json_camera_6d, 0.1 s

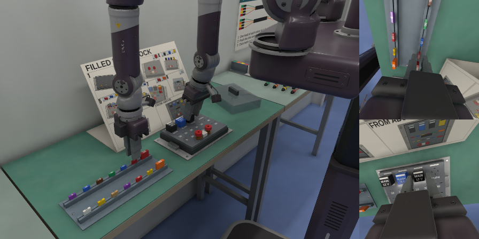R 42 -20 1021, -19 75 63, 69 -36 63, 36. L -136 98 834, -1 87 49, -72 -35 60, 16. Base. Camera 554, 1 -87 -49
{"right": {"position": [0.042, -0.020, 1.021], "rotation": [-0.702, -0.553, 0.449, 0.687, -0.362, 0.630], "gripper": 0.036}, "left": {"position": [-0.136, 0.098, 0.834], "rotation": [-0.695, 0.347, -0.629, -0.718, -0.349, 0.602], "gripper": 0.016}, "base": [0.000, 0.000, 0.000]}

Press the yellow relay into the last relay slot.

{"right": {"position": [0.050, -0.045, 1.026], "rotation": [-0.759, -0.507, 0.408, 0.628, -0.404, 0.665], "gripper": 0.036}, "left": {"position": [-0.136, 0.098, 0.833], "rotation": [-0.695, 0.346, -0.630, -0.719, -0.349, 0.602], "gripper": 0.016}, "base": [0.000, 0.000, 0.000]}
